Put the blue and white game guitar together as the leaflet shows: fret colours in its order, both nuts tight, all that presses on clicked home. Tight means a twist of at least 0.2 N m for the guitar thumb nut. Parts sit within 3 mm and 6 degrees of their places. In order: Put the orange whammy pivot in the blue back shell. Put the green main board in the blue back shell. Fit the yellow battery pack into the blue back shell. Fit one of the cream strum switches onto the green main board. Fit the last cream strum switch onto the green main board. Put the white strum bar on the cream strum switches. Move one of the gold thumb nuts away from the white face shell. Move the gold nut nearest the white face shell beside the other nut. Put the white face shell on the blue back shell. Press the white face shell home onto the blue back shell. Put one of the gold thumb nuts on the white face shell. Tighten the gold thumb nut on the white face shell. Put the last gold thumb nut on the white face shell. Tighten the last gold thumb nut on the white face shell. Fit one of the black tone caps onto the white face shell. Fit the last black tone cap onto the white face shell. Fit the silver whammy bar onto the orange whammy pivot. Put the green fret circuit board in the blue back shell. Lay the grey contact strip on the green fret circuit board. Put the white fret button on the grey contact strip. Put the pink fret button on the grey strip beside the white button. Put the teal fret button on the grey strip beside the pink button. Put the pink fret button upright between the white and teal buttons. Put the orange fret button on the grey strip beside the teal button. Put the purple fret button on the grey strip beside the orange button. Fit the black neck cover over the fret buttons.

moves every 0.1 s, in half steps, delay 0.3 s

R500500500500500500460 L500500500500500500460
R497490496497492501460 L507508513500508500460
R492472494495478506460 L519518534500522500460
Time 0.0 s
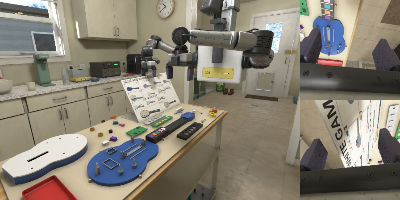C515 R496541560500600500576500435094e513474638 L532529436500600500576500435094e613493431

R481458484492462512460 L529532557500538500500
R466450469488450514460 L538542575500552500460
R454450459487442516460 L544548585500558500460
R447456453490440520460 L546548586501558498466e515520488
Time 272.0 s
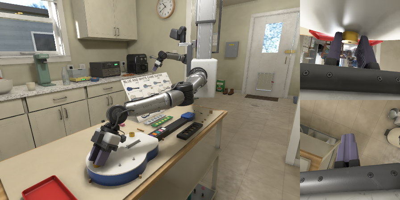C515 R509543693449585512517496598000e604517724 L447591373462581455576499435029e533546437

L523500507
L529500523
L520502523
L502502514
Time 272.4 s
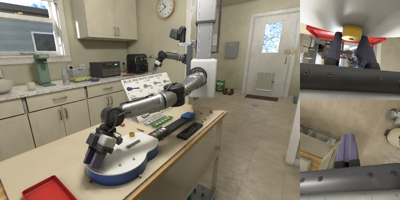C515 R509543693449585512517496598000e605517724 L446591371462581455576500435029e530547439

L483502494
L472500475
L485500477
L504498488
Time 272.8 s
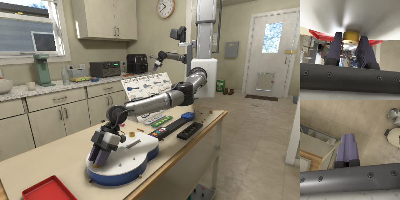C515 R510543693449585512517496598000e604517724 L447591373462581455576499435029e533546437

L521500506
L528502525
L520502526
L502502514
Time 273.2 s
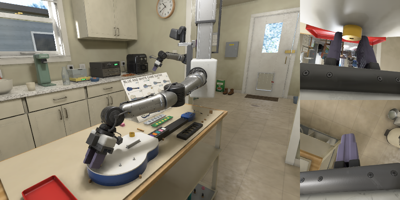C515 R509543693449585512517496598000e605517724 L447590372462581455576500435029e530547439

L479500492
L471498474e431510539
L485500477
L502498487
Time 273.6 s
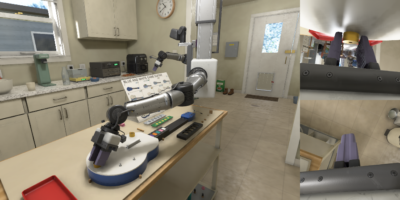C515 R510543693449585512517496598000e604518724 L447591373462581455576499435029e533546437

L521502508
L528502525
L515502514
L496502498501498498500
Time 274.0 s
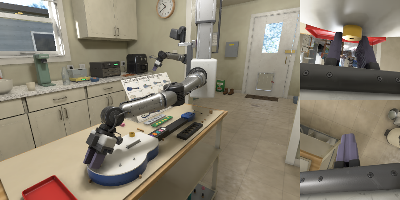C515 R509543693449585512517496598000e605518724 L446591371462581455576500435029e530546439

L492500494500488500500
L496498496500478500500
L502500496500472500500
L504500500500470500500
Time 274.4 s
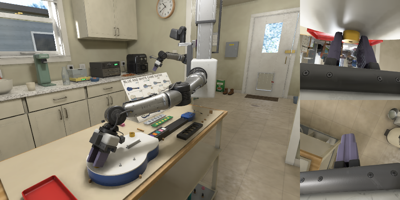C515 R509543693449585512517496598000e604518724 L447591372464581454578500438029e532546438

L504500500500470500500
L503500499500474500500
L501500498500484500500
hold
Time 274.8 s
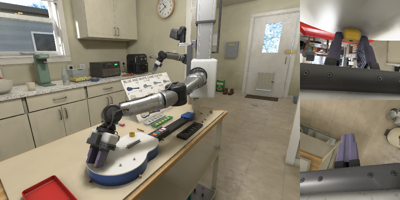C515 R509543693449585512517496598000e604518724 L448591372475581447590500456029e528547440

hold
hold
L500500500500500500471
hold
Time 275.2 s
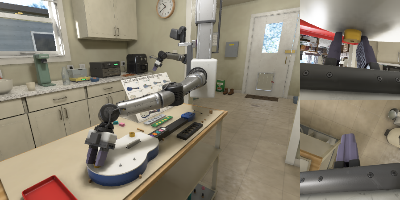C515 R509543693449585512517496598000e604518724 L448591371478581445593500463029e526547441

hold
hold
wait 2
L497500501500506500500
L497500501500516500500
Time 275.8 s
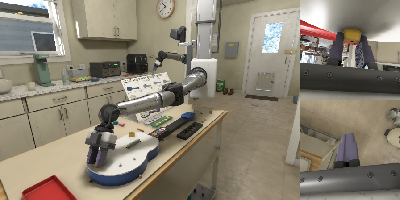C515 R509543693449585512517496598000e604518724 L448591371479581445593500463024e526547441

L496500503500524500500
L496500503500526500500
L496500503500524500500
L499500502500500500500
L500500500
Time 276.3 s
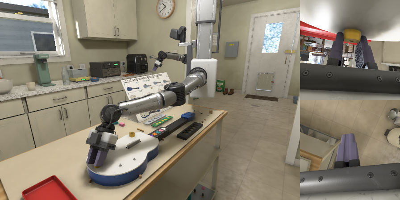C515 R509543693449585512517496598000e604518724 L447591372471581449587499450024e529547439

hold
hold
hold
hold
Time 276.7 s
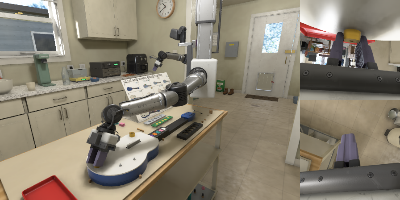C515 R509543693449585512517496598000e604518724 L447591372471581449586499449024e529547439

L496500503500506500500
L496500504499512502500
L496500504501518503500
L496500504502520501500
hold
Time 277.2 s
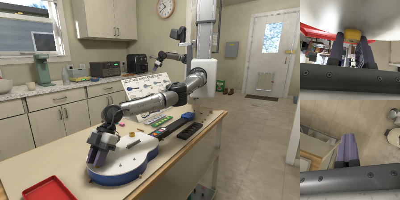C515 R509543693449585512517496598000e604518724 L447591372469581450585499447024e530547439

L496500503500506500500
hold
hold
L496500504500510500500
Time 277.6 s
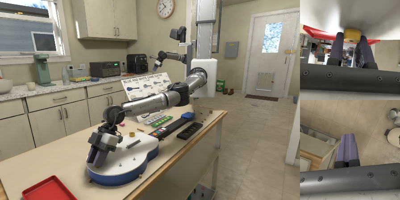C515 R509543693449585512517496598000e604518724 L447591372465581453580500440024e531546438

L496500504500516500500
L496500504500520500500
L494500504500520500500
L494500504502520501500
L494500504502518501500
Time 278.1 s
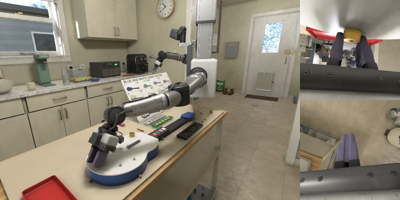C515 R509543693449585512517496598000e604518724 L447591372462581455575499434024e532546437

L496498504499514502500
L496498504499508502500
hold
hold
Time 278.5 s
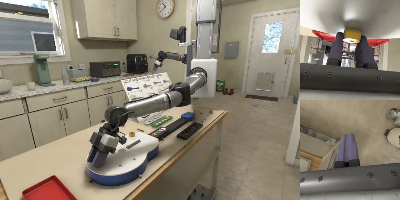C515 R509543693449585512517496598000e604518724 L446591372457581460568500427024e533546437

L497500501500500500500
hold
hold
hold
L497500501500500500513
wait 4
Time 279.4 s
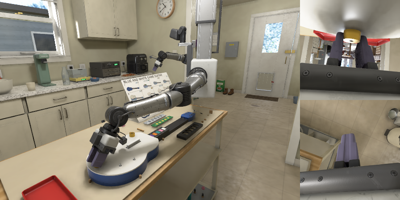C515 R509543693449585512517496598000e604518724 L446591372457581459569500427026e533546437

hold
L501496498
L500486500500502500500
L498472504502504501500
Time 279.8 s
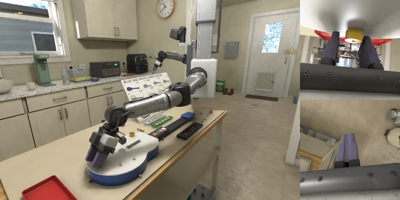C515 R509543693449585512517496598000e604518724 L446591372457581460568500427037e533546437

L499450511503502499500
L499438529504498496500
L497448559505496494500
L495472585507496495500
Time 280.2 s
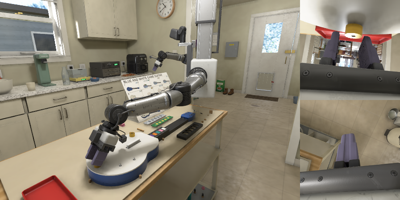C515 R509543693449585512517496598000e604518724 L446586373456581461567500426037e534544436

R500500500 L495496598507498495500
L495512603507498495500
L495520603507496495500
L495520603507496495500
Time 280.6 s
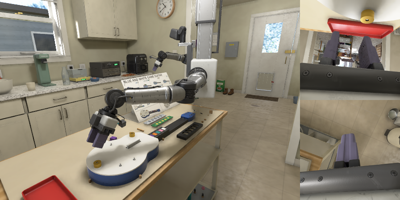C515 R509543693449585512517496598000e604517724 L445577387460584463569501428037e540542433

L495520603506498492500
L494522605506498492500
L492520604508496493500
L495520603508496493500
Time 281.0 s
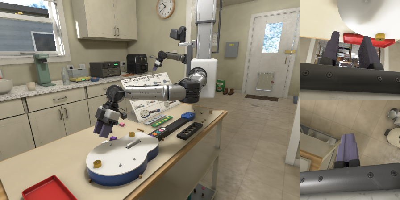C515 R509543693449585512517496598000e604517724 L444580409465587466571501429037e542542433

L495520603507496495500
L495520603507498495500
L494518600507498495500
L495518598505496494500e464508518
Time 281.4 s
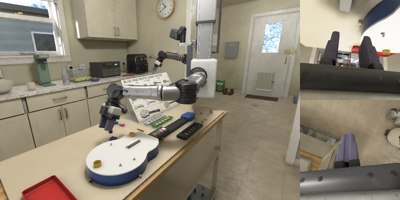C515 R509543693449585512517496598000e604517724 L443584432470590469573501431037e537544435

L494516596505496494500e460506522
L494512582505498494500
L498510557504498496500
L500508531
